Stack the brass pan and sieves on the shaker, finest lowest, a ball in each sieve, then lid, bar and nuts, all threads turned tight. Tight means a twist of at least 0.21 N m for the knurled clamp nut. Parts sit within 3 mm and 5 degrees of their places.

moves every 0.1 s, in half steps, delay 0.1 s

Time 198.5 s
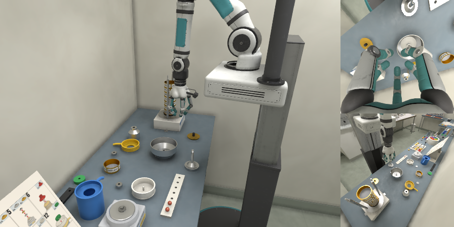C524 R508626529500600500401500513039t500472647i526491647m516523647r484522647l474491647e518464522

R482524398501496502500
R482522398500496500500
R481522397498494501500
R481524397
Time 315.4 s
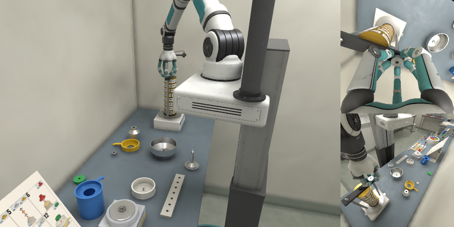C524 R495594607500600500434500425035t500475646i524492646m515520647r485521646l476492646e520474527

R502498496502396499500
R501498497500422500500
R501496497500464500500
hold
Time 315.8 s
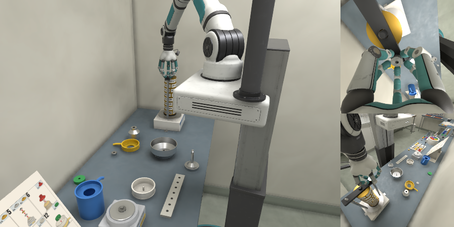C524 R495594607500600500499500400035t500475646i524492646m515520647r485521646l476492646e520474527

hold
Rm499500500
R501498497500504500500t500503500i497501500m497497500r502497500l503501500
R501498497500508500500t500504500i496502500m496496500r503496500l504501500
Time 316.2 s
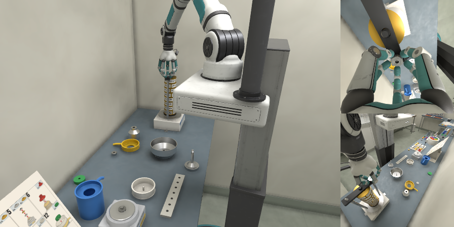C524 R495594607500600500502500400034t500475646i524492646m514520647r485520646l476492646e520474527

R501498497500512500500t500504500m497495500l504501500
R502498499501522502500t500504500i496502500m497495499r503496500l505501500
R502498496501554502500t500499500i500500501m499499499r503496500l502501500
R502498496500586500500t500501500i499500500m498498499r501499500
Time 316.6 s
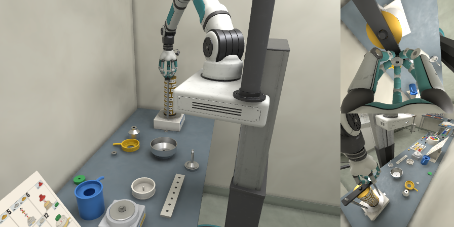C524 R495594607499600500480500402026t500478647i521493647m513517647r488517647l479494647e521474527

R501500497500600500500t500506497i492503495m494492495r504493495l509502495
R502500499500602500500t500512494i485506491m490487492r508487491l516504491
R503498498500604500500t500515492i480507488m487483488r510483488l521505487
R503498498500604500500i482506489m488484489l520504488
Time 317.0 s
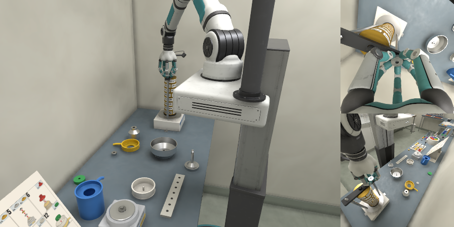C524 R495594607500600500424500435024t500479646i520494646m511515646r489516646l480495646e520474527

R502496496500604500500i482505490r509484490l520504489
R502496496500604500500t500513493
R502496496500602500500
R502496496500602500500
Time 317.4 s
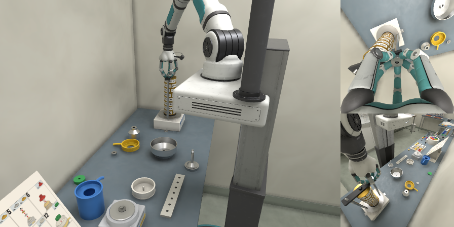C524 R494594608500600500401500516023t500479646i519494646m511515646r490516646l480494646e520474527

R502496496500604500500
R502496496500604500500
R502496496500596500500
R502496496500578500500
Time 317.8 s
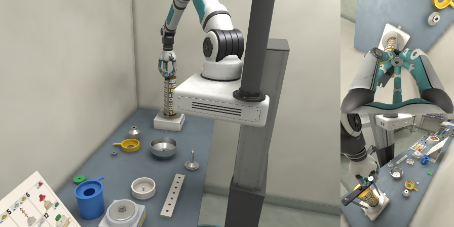C524 R494595608500600500439500579023t500479646i519494646m511515646r490516646l480495646e520474527

R502496496500564500500r508483490l520503489
R502496496498556501500
R504496495498554501500
R503496493500554500500
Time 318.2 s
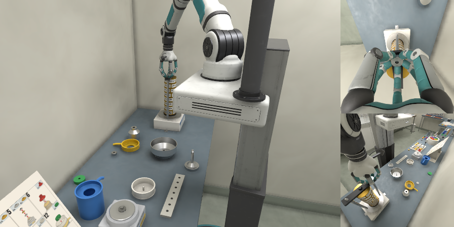C524 R495595608500600500478500598023t500479646i519494646m511515646r490516646l481494646e520474527

R501496494500554500500
R501496494500554500500
R501496494500554500500m488485490r507483490
R501496494500554500500
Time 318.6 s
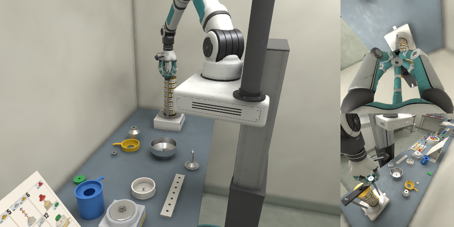C524 R495595608500600500514500599023t500479646i519494646m512515646r490516646l481494646e520474527

R501496494500554500500
R501496494500556500500r505482490l520502489
R501496494500556500500
R500496496500554500500i482508489m485487489r504481490l520500489
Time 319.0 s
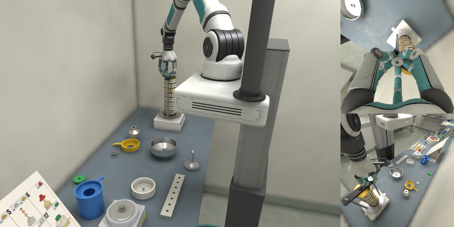C524 R495595608500600500552500586023t500479646i519492646m513514646r491517646l481496646e520474527

R500496496500548500500
R500498496500536500500
R501496494500524500500i485511490m483490490r501479490l521497489
R501496494500520500500
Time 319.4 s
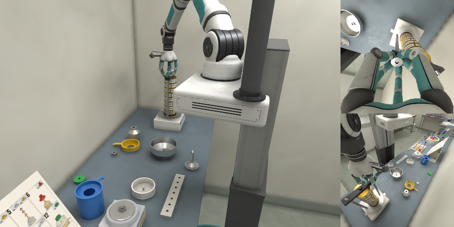C524 R495595608500600500575500566023t500479646i517490645m515512646r492518646l480497646e520474527

R501496494500520500500i486514490m481492491r501478490l522494489
R501496494500518500500i486515490m480492490r504481490l522493489
R500496496498518501500
R501498497500500500500i486515490m478492489r506482489l522493489
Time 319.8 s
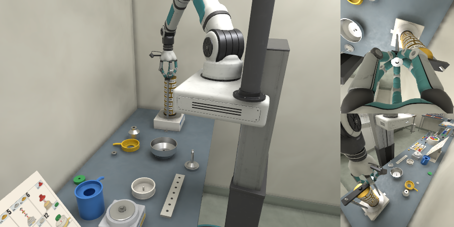C524 R495595608500600500583500556023t500480646i517490646m515512646r488515646l481496646e520474527

hold
hold
Ri486514490m478492489r507482489
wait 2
R502498496500510500500
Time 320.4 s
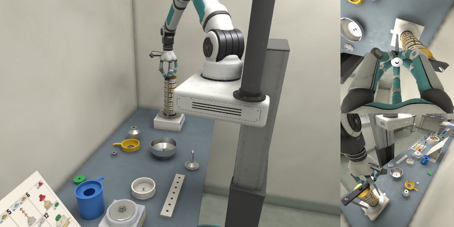C524 R495595608501600500581499558023t500480646i518492646m514513646r487515646l481494646e520474527

R502498496500520500500m478493489r508483489l522494488
R502498496500526500500
R502498496500528500500
R502498496500528500500
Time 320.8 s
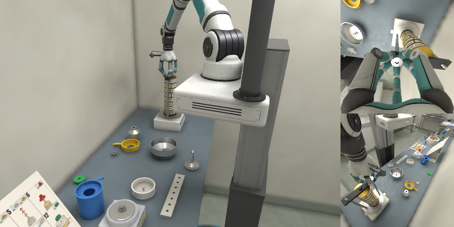C524 R495595608501600500588499548023t500480646i518492646m514513646r488515646l481493646e520474527

R502498496500528500500r508482489l519503489
R504496495500520500500i489513492m478492489r509481489l511513494
R506496494t501511494i490512492l508516494
Rt501510495r508479488l509517494
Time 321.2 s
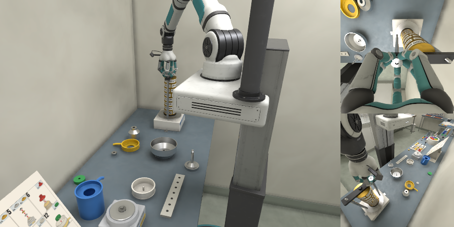C524 R494595608501600500594499535024t500481645i516493645m514514646r488518646l488484643e520474527

R506498494500504500500t501510495r508478488l509517493
Rt501509495i490511493m478491488l509518493
Rt501508496i490506494m482489489r510481489l510515493
Rt500504498i495502497m492495496r503490495l505506497
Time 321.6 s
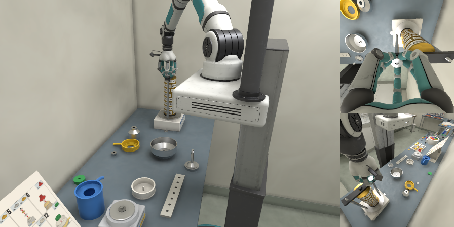C524 R494594608501600500594499534024t500482645i517498645m514514647r488519647l487485644e520474527

R507496493t500500499i499497500m500501500r500499500l501500500
Rt500499500i500497500r499500500l499500500
Rm499502500r499501500
R502490496t500500499i499499499m499502500r498501500l499501500
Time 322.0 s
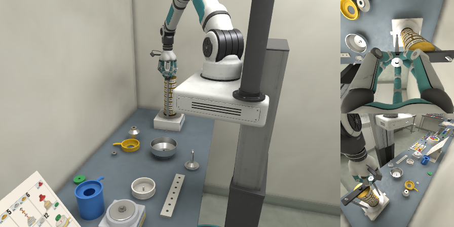C524 R495594608501600500594499533027t500479646i520494646m516515647r488519647l486483644e520474527

R501478497t500500499i500499499r498502500l498501500
R497464495500498500500t500495499i503498499m503506499r496505500l493501500
R490456492501494502500t500490500i509496500m505510499r495507500l487503501
R479468485501490502500t500489501i511496501m505511500r495506500l486503502
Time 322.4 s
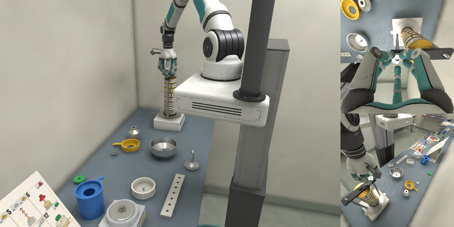C524 R494590607501600500594499533030t500478645i520493645m515516647r486521647l484484644e521472526

R467488478500484500500r496504500l489503502
R455508469500478500500i505499501m501504500l493503501
R446520458500472500500
R438526449500466500500
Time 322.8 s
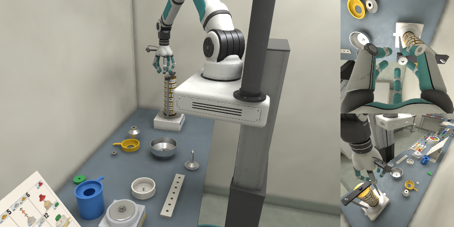C524 R487588603500600500590500544050t500467646i530489646m520527647r481527647l470488646e518470523

R435530444500464500500
R435534441500464500500
R438538442500462500500
R440542441501462502500
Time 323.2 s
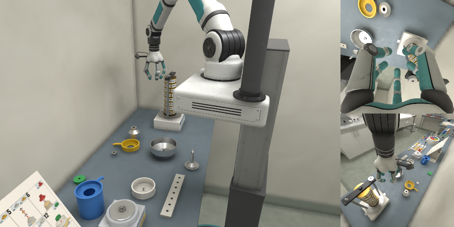C524 R472596591501600500573499568050t500467646i531490646m520527646r481527647l469489646e509471519

R441544440501462502500
R446544440500462500500
R449548440498462501500
R450550439498464501500
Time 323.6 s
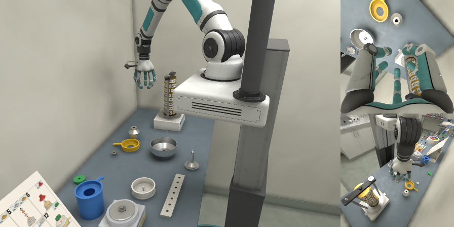C524 R460604580501600501554499584050t500467646i531490646m520527646r481527647l469489646e503473517

R452552438500464500500
R454554437500462500500
R454554437499462503500
R455556436499462503500
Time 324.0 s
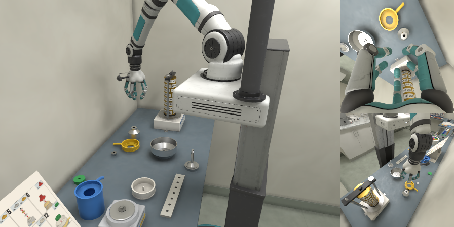C524 R449616567501600500528499596050t500467646i531490646m520527646r481527647l469489646e494477515

R456556438500462500500
R456556438500464500500
R454554437498464501500
R454556437499462503500
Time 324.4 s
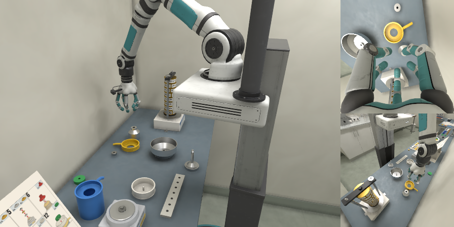C524 R438630551501600500497500600050t500467646i531490646m520527646r481527647l469489646e482486512

R456560438501462502500
R457568439500464500500
R457574442498466501500
R462582446498468501500
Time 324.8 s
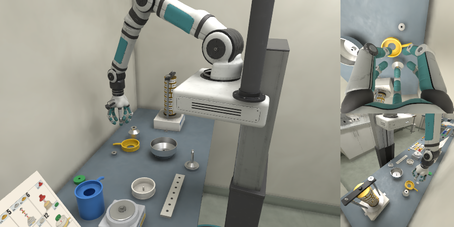C524 R429642540500600500472500596050t500467646i531490646m520527646r481527647l469489646e475494508

R469590454501472502500
R478590469501480502500
R488584481499488503500
R496564490
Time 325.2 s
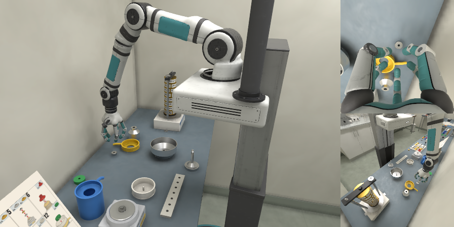C524 R421662530501600500453500588050t500467646i531490646m520527646r481527647l469489646e466510505

R501540497
R500518500500500500500
hold
R503500501
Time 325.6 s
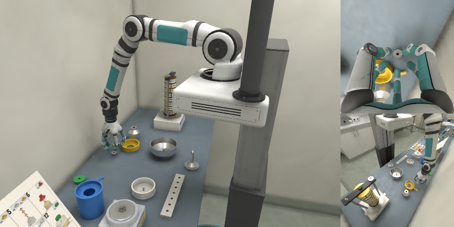C524 R421672529500600500451500587050t500467646i531490646m520527646r481527647l469489646e464520505

hold
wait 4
R501498502
R502498503
hold
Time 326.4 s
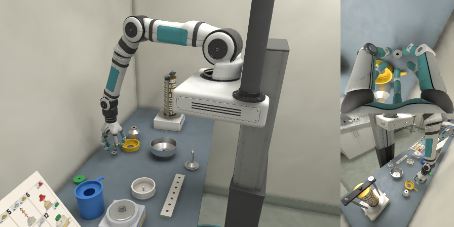C524 R421672529500600500451500587050t500467646i531490646m520527646r481527647l469489646e464520505

hold
hold
R503506501t500501500i498501500m499499500r501498500l501501500
R503518501500498500500t500504500i496501500m497497500r503496500l504502500
R501534502r503496500
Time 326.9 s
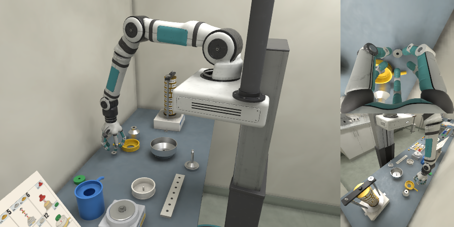C524 R421673529500600500451500587050t500467646i531490646m520527646r481527647l469490646e464521505

R499544503501498502500t500504500i496501500m498496500r503496500l504501500
R501540502t500504500i496502500m498496500r503496500l504501500
R503526501t500504500i496502500m498496500r503496500l504501500
R503510501t500504500i496502500m497497500r503496500l504501500
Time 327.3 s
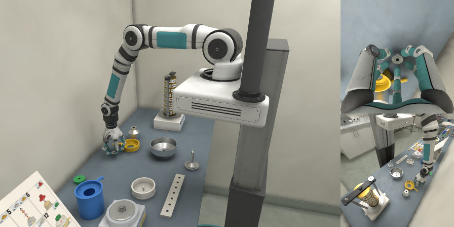C524 R420681530500600500450500587040t500472646i527491646m517523646r484522647l473491646e464529506

Rt500504500i496501500m497497500r503495499l504501500
Rt500504500i496501500m497496500r503495499l504501500
Rt500504500i495501500r503496500l504501500
Rt500504500i495501500m497496500r503497500l504502500
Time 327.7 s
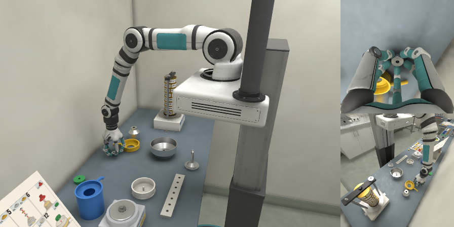C524 R421683530500600500450500587030t500477646i522493647m514519646r487517646l477492646e464530506

Rt500499500i500500499m497496500r500501500l504502500
Ri500500499m497496500l505502500
Rt500503498i494502497m498497498r503495497l504501498
Rt500508497i488504495m495493495r507491495l509503495
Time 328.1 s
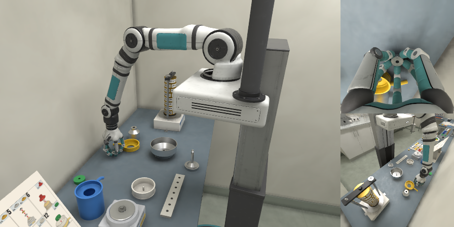C524 R421683530500600500450500587027t500477647i522493647m512517647r488517647l480494647e464530506

Rt500510496i486505494m493490493r508488494l511504493
Rt500507498i489503496m494492495r506491496l509503495
Ri489503495
Rt500507497r506491495
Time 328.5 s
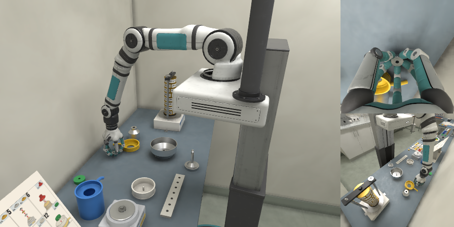C524 R421683530500600500450500587024t500479646i520494647m512516646r489516646l481494646e464530506

hold
hold
hold
R503486501i488503494r507490494l510504495
R503470501t500508496i487503494
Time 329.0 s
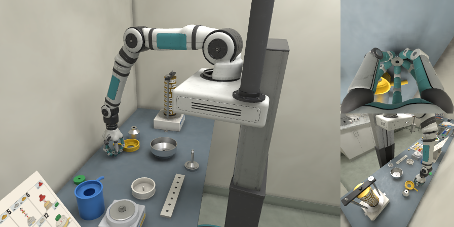C524 R421682530500600500450500587024t500479647i520494647m512516646r489516647l481493646e464529506

R502444503500498500500
R504420507500496500500
R508402514500492500500t500509496i485504493m493490494r508488493l511505494
R515394521500486500500t500510495i485504492r509487492l512505493
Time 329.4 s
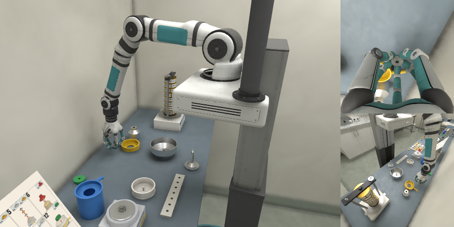C524 R421669531499600500448499586024t500479646i520494647m512516646r489516647l481494646e465520506

R520394532500478500500
R524400542499472498500
R528418549499466498500
R531434554500462500500
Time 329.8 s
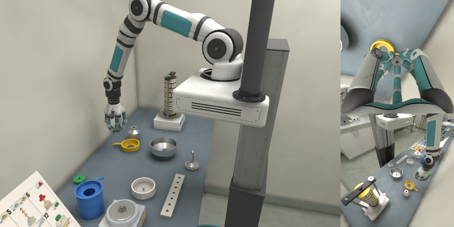C524 R426646540499600500431499573024t500479646i520494647m512516646r489516647l481494646e473497508

R534450554500462500500
R532458555500462500500
R532462555499462498500
R532462555499462498500
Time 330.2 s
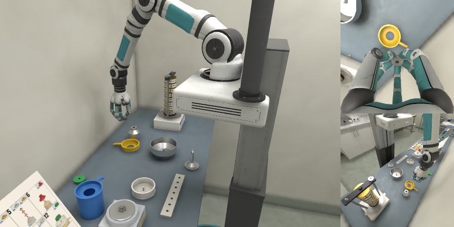C524 R432637550499600500415499553024t500479646i520494647m512516646r489516647l481494646e478492512

R531462554502462499500
R533464553502462499500
R533464553500462500500i484504492l511505494
R531462554500462500500
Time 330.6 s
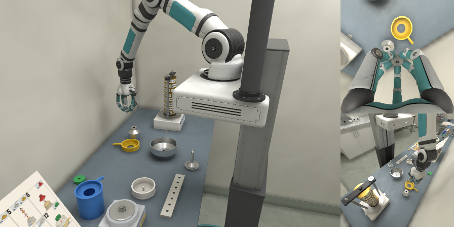C524 R439628563500600499403500523024t500479646i520494647m512516646r489516647l481494646e486488517

R533462553500462500500
R534462552500462500500
R534464552500462500500
R536464550502462499500
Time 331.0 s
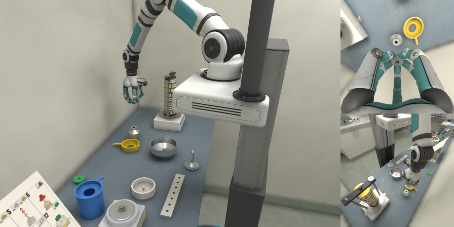C524 R445622573500600499400500499024t500479646i520494647m512516646r489516647l481494646e491485520

R538462549502462499500
R539462547500462500500
R539462547500462500500i484504491m493491495r508486491
R540464546500462500500
